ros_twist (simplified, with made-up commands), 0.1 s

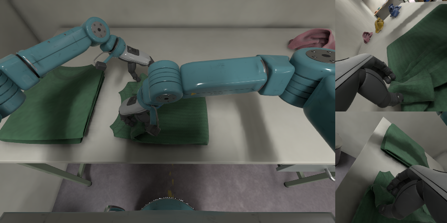R 394 90 854, -4 -10 -99, 34 93 -10, 37, tips 15 21 125, 21 73 126, 4 73 126. L 600 90 852, 2 -7 -100, -19 98 -8, 35, tips 15 -22 125, 21 -72 126, 4 -72 125. Base. Head 0 57. Camera 161 0 1291, 54 0 -84, 0 -100 0

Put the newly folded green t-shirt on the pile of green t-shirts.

right_twist: {linear: {x: 0.007, y: -0.009, z: -0.005}, angular: {x: 0.22, y: -0.08, z: 0.00}}
right_gripper: {position: 0.042}
right_thumb: {thumb_x: 0.000, thumb_y: -0.010, thumb_z: 0.000}
right_index: {index_x: 0.000, index_y: 0.015, index_z: 0.000}
right_middle: {middle_x: 0.000, middle_y: 0.011, middle_z: 0.000}
left_twist: {linear: {x: -0.007, y: -0.014, z: -0.003}, angular: {x: 0.22, y: 0.04, z: 0.04}}
left_gripper: {position: 0.040}
left_thumb: {thumb_x: 0.000, thumb_y: 0.010, thumb_z: 0.000}
left_index: {index_x: 0.000, index_y: -0.014, index_z: 0.000}
left_middle: {middle_x: 0.000, middle_y: -0.012, middle_z: -0.003}
cmd_vel: {linear: {x: 0.000, y: 0.000}, angular: {z: 0.00}}
head: {pan: 0.00, tilt: 0.00}
